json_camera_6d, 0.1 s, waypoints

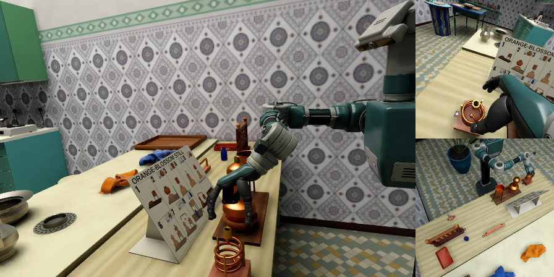R 55 194 584, -8 99 -13, -91 -2 42, 78, tips 15 0 125, 23 93 126, 6 94 126, -10 40 66, -21 39 59. Base. Camera 502, -7 -97 -22
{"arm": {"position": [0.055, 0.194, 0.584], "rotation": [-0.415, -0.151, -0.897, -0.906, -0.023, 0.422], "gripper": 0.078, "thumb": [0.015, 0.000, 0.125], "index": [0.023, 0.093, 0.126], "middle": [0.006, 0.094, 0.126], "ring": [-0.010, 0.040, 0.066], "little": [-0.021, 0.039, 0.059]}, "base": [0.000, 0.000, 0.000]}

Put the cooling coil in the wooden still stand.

{"arm": {"position": [0.050, 0.225, 0.579], "rotation": [-0.415, -0.153, -0.897, -0.906, -0.022, 0.423], "gripper": 0.049, "thumb": [0.015, 0.014, 0.125], "index": [0.023, 0.077, 0.126], "middle": [0.006, 0.075, 0.126], "ring": [-0.010, 0.040, 0.066], "little": [-0.021, 0.039, 0.059]}, "base": [0.000, 0.000, 0.000]}
